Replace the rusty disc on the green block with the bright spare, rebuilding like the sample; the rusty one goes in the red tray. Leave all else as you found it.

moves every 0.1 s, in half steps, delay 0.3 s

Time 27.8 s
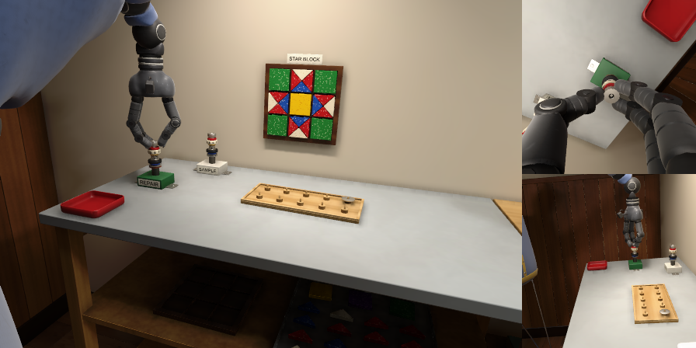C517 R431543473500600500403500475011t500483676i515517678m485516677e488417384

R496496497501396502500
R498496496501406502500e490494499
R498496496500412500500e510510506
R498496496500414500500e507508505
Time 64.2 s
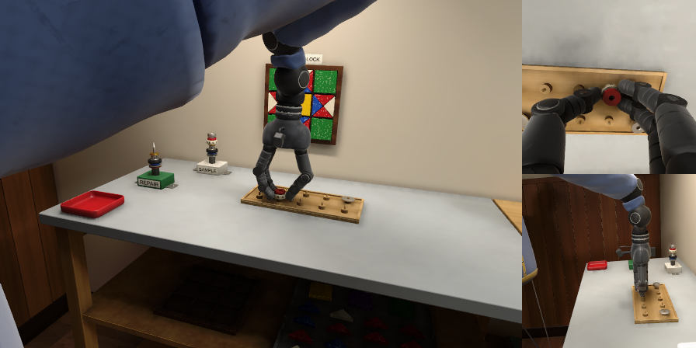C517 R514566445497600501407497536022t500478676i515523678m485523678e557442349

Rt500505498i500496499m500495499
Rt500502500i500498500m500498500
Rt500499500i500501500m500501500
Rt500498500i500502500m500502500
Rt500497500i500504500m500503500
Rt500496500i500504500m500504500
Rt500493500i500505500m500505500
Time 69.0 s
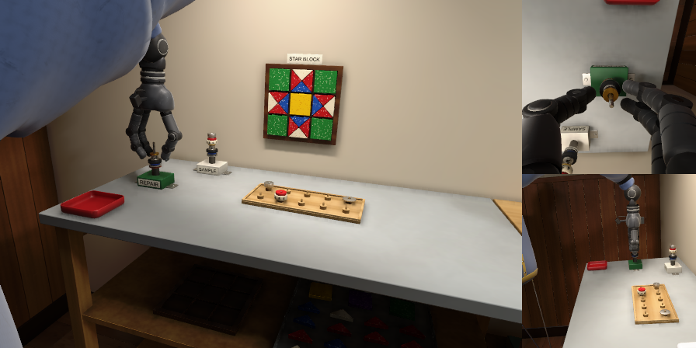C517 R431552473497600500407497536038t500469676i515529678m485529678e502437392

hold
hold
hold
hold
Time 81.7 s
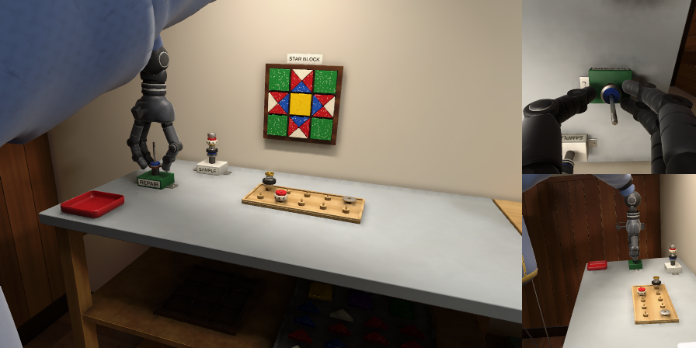C517 R431558473497600501406497535037t500469677i515529678m485529678e503440393

Rt500505500i500495500m500494500
Rt500500499i500499500m500499500
Rt500504498i500498499m500497498
Rt500506498i500497499m500495498
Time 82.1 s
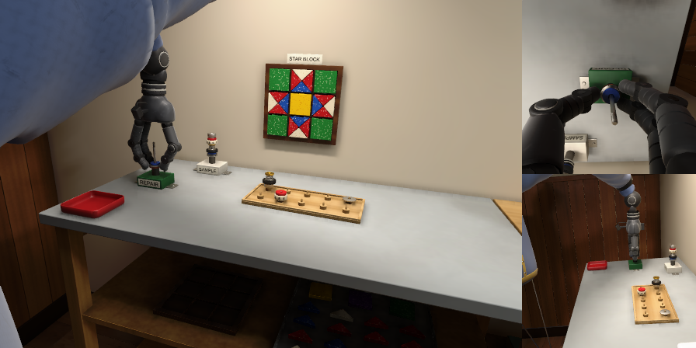C517 R431558473497600501406497535025t500476677i515523678m485523679e503440393

R499496498
R499494498i500497499
R499490498
R499486498
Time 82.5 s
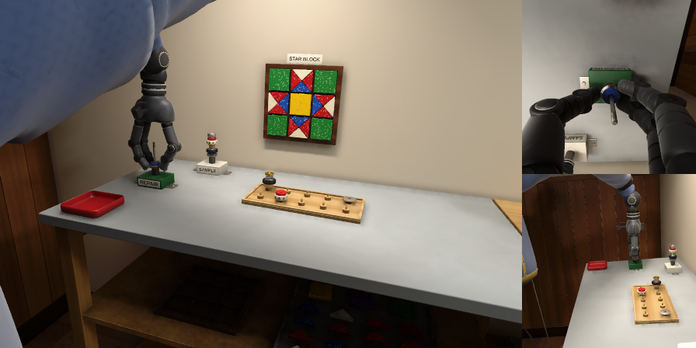C517 R431558473497600501406497535023t500477677i515522678m485522678e503440393

R499478498
R497468499
R497452499
R499438498e491464484
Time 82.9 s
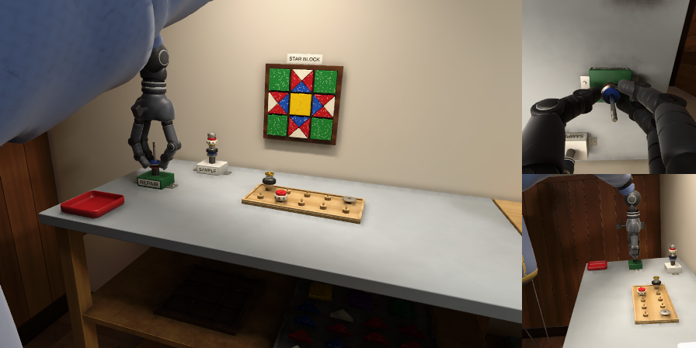C517 R431557473497600501406497535023t500477677i515523678m485522678e503440393

R500430500
R500432500
R504442498
R511452494
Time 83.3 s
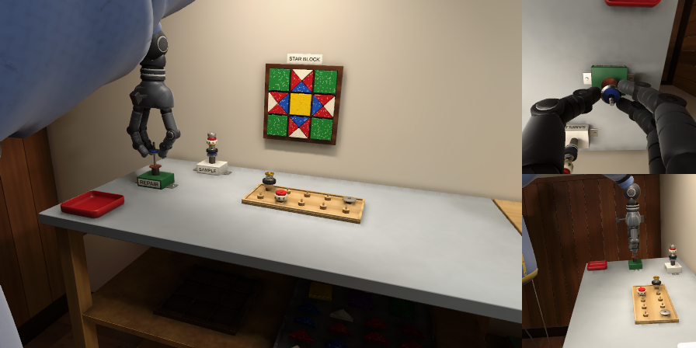C517 R431548473497600501406497535023t500477677i515522678m485522678e502434390

R527464488
R549472481e534482470
R573480475e551484464
R589486468e565490456
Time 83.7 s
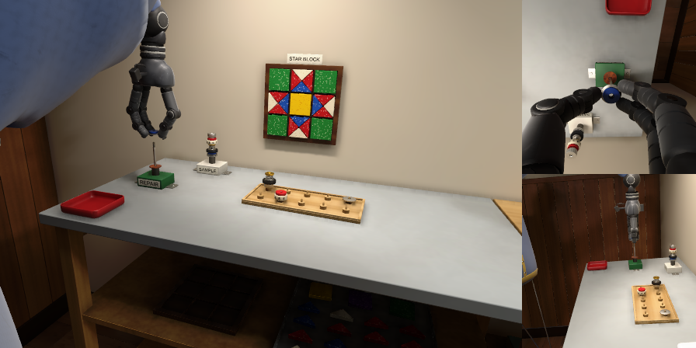C517 R432535472497600501406497535022t500477677i515522678m485522678e502427387

R598494463e574496451
R603500463e575500449
R603504463e571502450
R600508462e568504450
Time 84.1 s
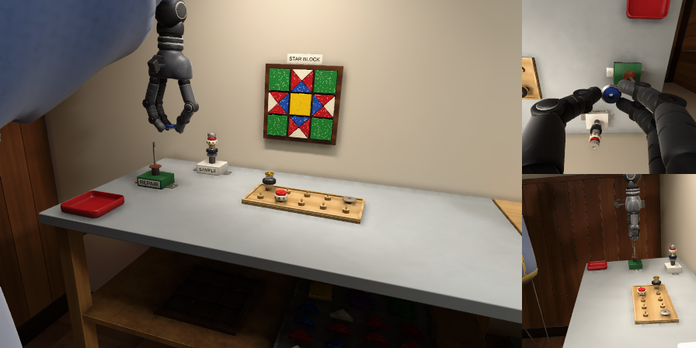C517 R446531468497600501406497535022t500478677i515522678m485522678e512424379

R600512462e564506450
R599516465e560510452
R599518465e559514453
R599522465e558516451
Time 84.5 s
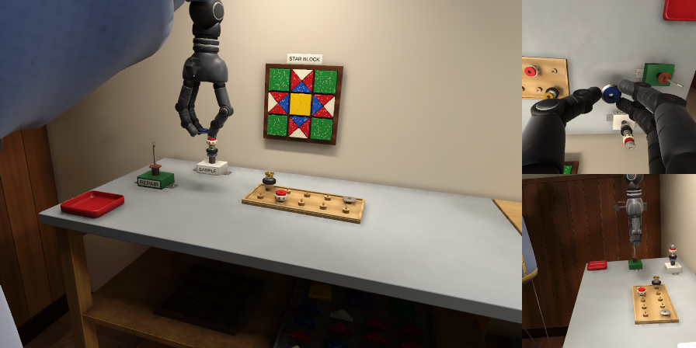C517 R468532460497600501406496535022t500478677i515522678m485522678e528423367

R595528465e554518453
R594534463e553522455
R585538468e547524461
R574542474e540526469
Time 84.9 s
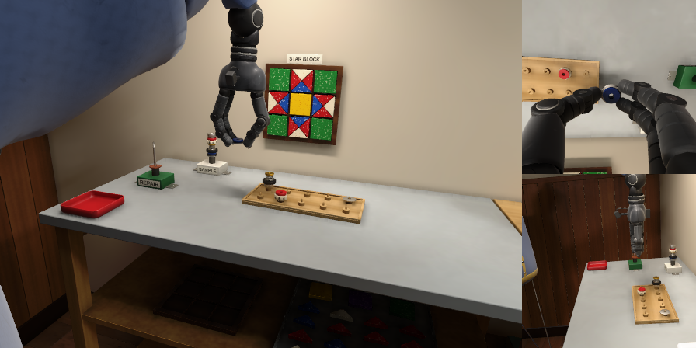C517 R490537453496600501406496535022t500478677i515522678m485522678e541425356

R555544480
R534540486
R517534493
R504524498
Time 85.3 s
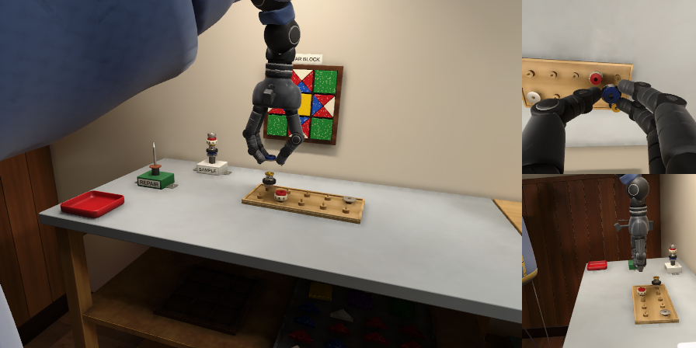C517 R509545446496600501406496535022t500478677i515522678m485522678e552430347

R497514499
hold
hold
hold
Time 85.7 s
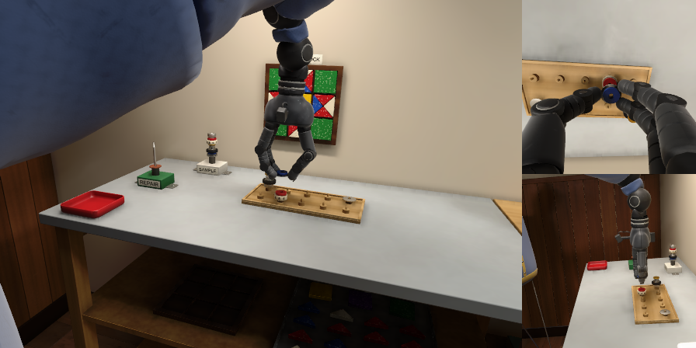C517 R515553444497600501406497535022t500478677i515522678m485522678e555435346

hold
hold
R496498502
hold
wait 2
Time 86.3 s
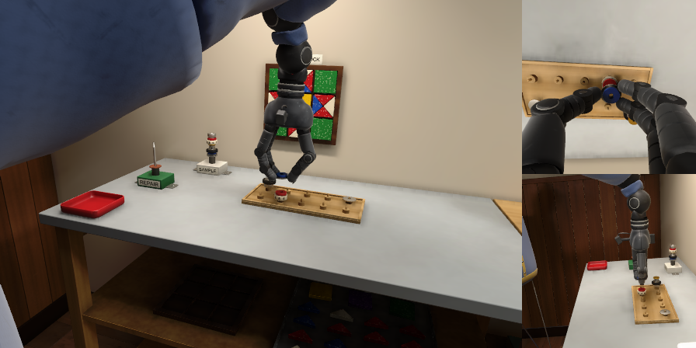C517 R515554444497600501406497535022t500478677i515522678m485522678e556435346

R497504499
R497514499
R499524498
R499530498
R498526501
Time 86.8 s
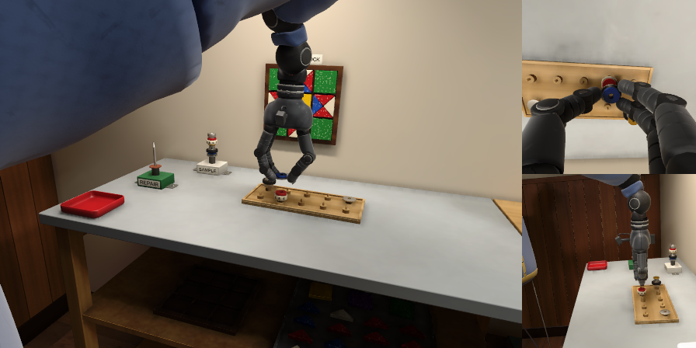C517 R514555444497600501406497535022t500478677i515522678m485522678e556435346

R498518501e503512505
R497512499e502506504
R497506499
R497502499
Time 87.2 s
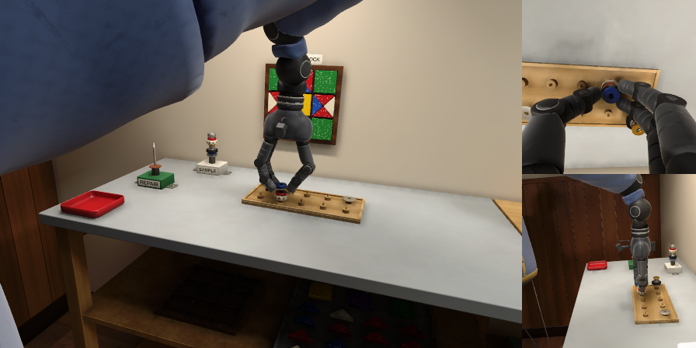C517 R515561444497600501406497535022t500478677i515522678m485522678e557439348

hold
hold
hold
Rt500502499i500498499m500497499
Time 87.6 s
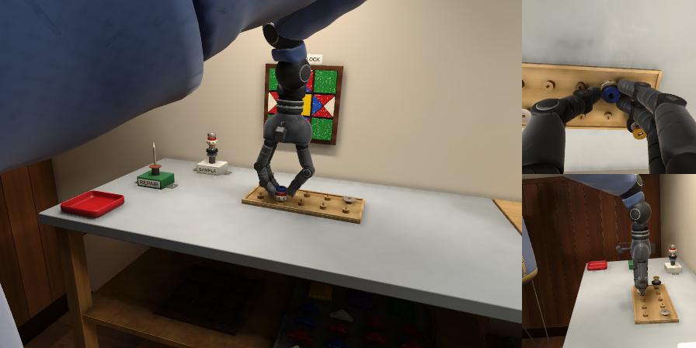C517 R515563444497600501406497535022t500478677i515522678m485522678e557440348

Rt500499500i500499500m500499500
Rt500499500i500502500m500502500
Rt500498500i500503500m500503500
Rt500497500i500505500m500504500
Rt500495500i500505500m500505500
Ri500503500m500503500
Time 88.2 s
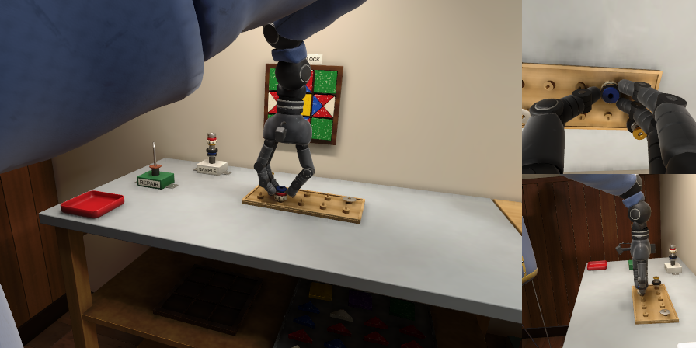C517 R515563444497600501406497535025t500476677i515523678m485523679e557440348

hold
hold
hold
hold
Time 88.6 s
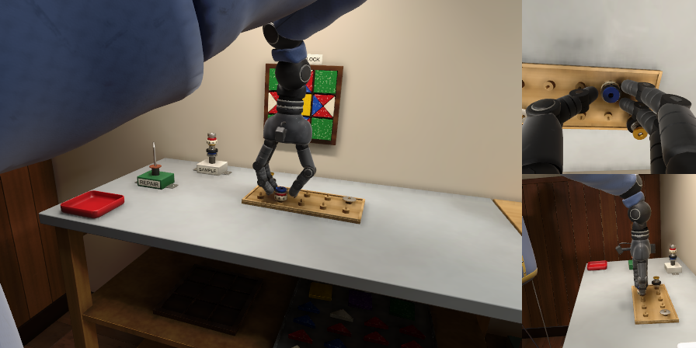C517 R515563444497600501406497535034t500471677i515528678m485528679e557440348

hold
R497496499
R497494499
R498490501
R498486501
R497476499
R497466499
R490452503
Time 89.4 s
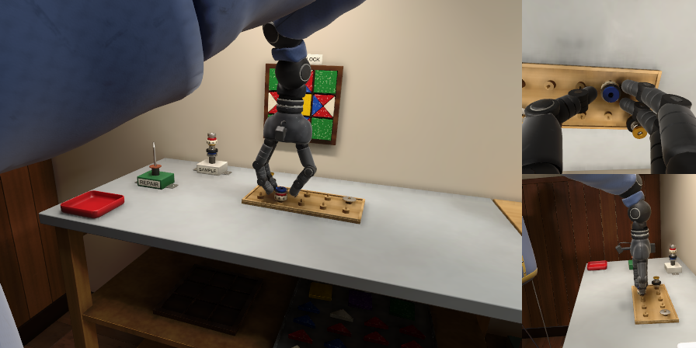C517 R515562444497600501406497535035t500471677i515528678m485528679e557439348

R477440508
R454434516e470464512
R433436523e457464525
R414440530e452470537
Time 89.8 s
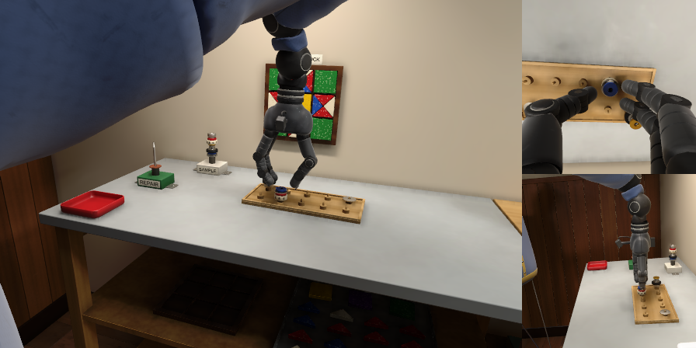C517 R514556444497600501406497535035t500471677i515528678m485528679e556436347

R404448533e449478545
R400454533e447480549
R398462534e443486551
R396468535e442490552
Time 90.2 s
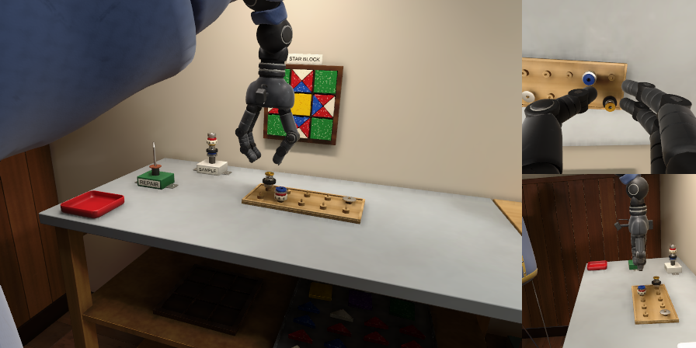C517 R501542449497600501406497535035t500471677i515528678m485528679e547428351

R396474535e440494553
R396476535e438496554
R395480536e435498553
R393484537e432500555
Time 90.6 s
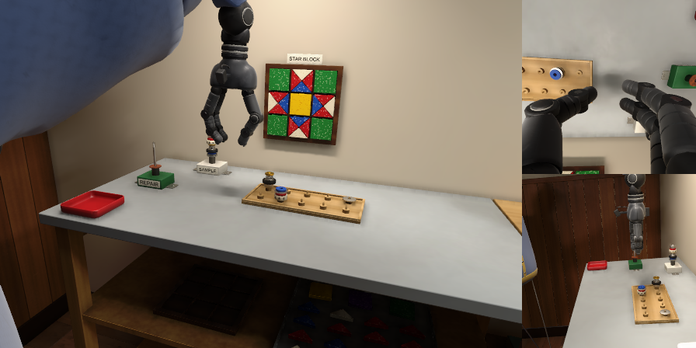C517 R480534456497600501406497535035t500471677i515528678m485528679e535424362

R394490534e429504554
R394496534e429510554
R400504533e430514551
R411514529
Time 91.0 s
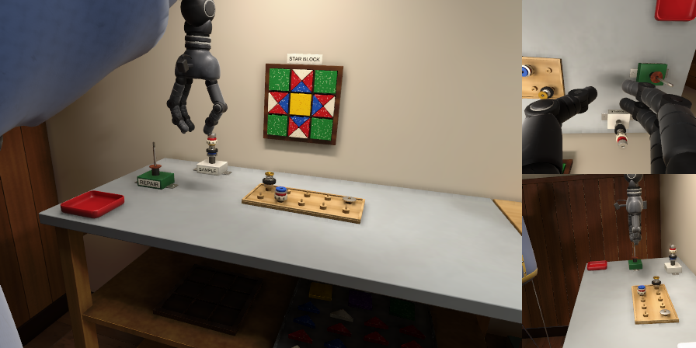C517 R458530464497600500406497535035t500471677i515528678m485528679e520422373

R429522524
R451532515
R474540507
R489552501
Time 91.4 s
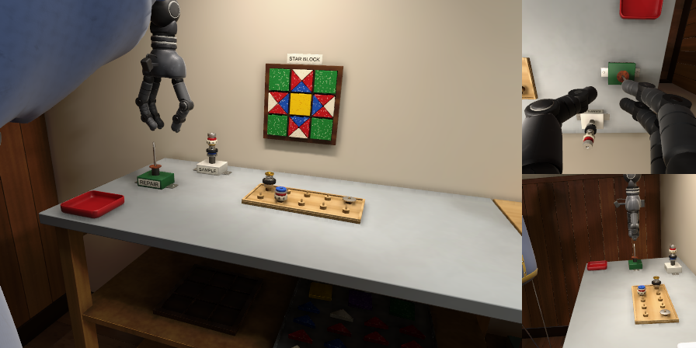C517 R437532471497600500406498535035t500471677i515528678m485528679e504424383

R497562499e509536518
R499568498
R499564498
R499556498
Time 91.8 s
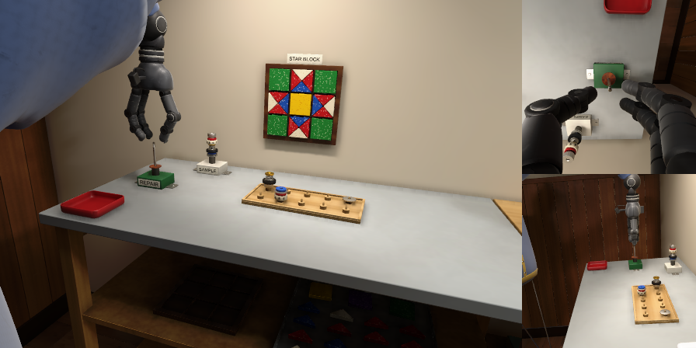C517 R430540473497600500406497535035t500471677i515528678m485528679e500430389

R499542498
R498528496
R498516496
R499508498
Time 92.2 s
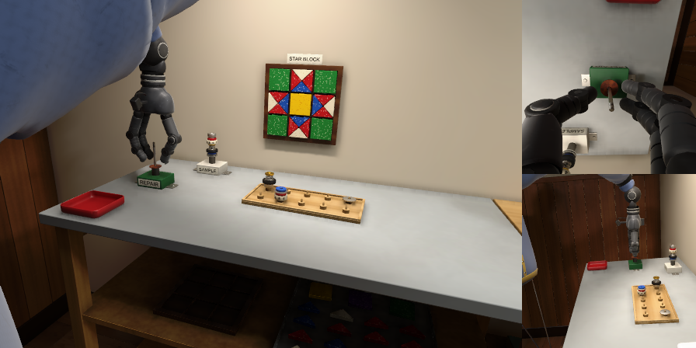C517 R430554473497600500406497535035t500471677i515528678m485528679e502438393

hold
hold
hold
hold
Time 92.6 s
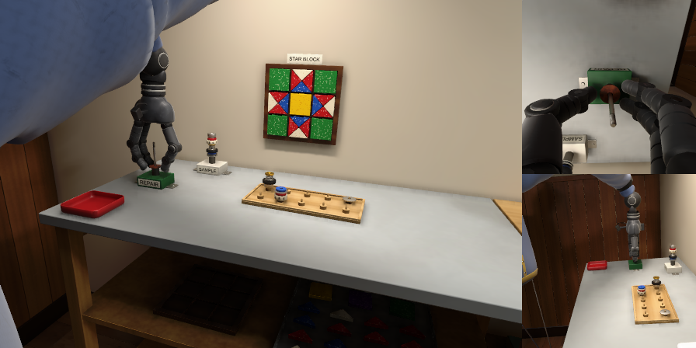C517 R430559473497600501406497535035t500471677i515528678m485528679e503441394

hold
R499498498
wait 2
R499498498t500506500i500495500m500494500
hold
Rt500506500i500495500m500494500
Rt500506500i500495500m500493500
Rt500501499i500495500m500498499
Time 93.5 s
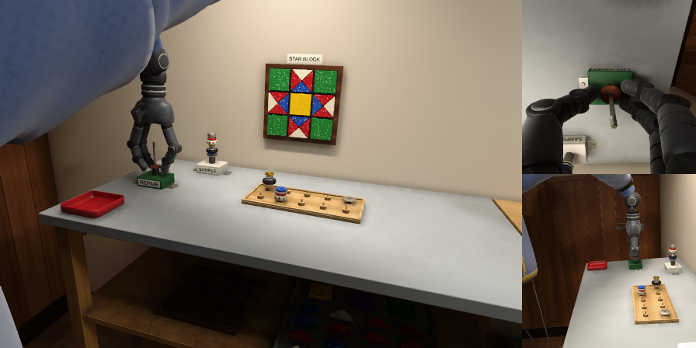C517 R431559473497600501406497535029t500474677i515526678m485525679e503441394

Rt500503499i500499500m500497499
Rt500506498i500497499m500495498
Rt500508497i500497498m500494498
R499496498i500496498
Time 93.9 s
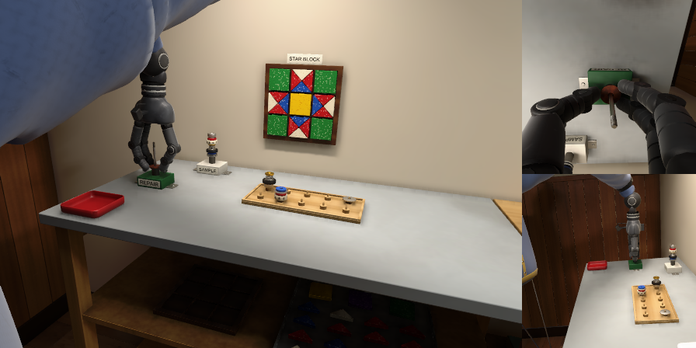C517 R431559473497600501406497535024t500476677i515522679m485522679e503441394

R499494498i500495498
R499490498t500507498m500493498
R499486498
R499476498
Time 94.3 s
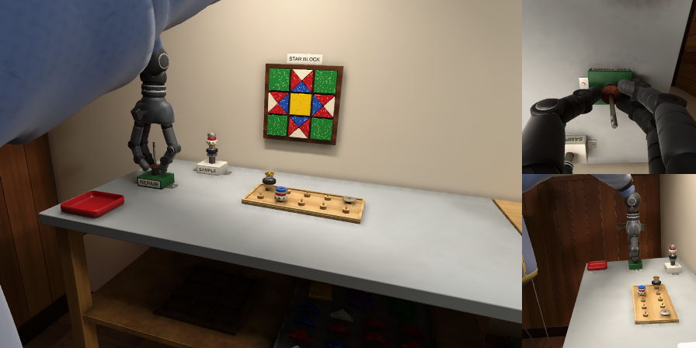C517 R431559473497600501406497535022t500477676i515522678m485522679e503441394

R499464498e494478492
R497448499
R497434499
R500428500
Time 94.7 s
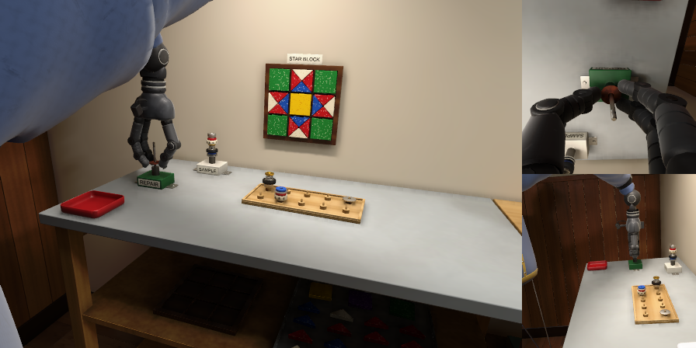C517 R431556473497600501406497535022t500477677i515522678m485522679e503440393

R500428500
R497436495e489464483
R491448484
R481462469
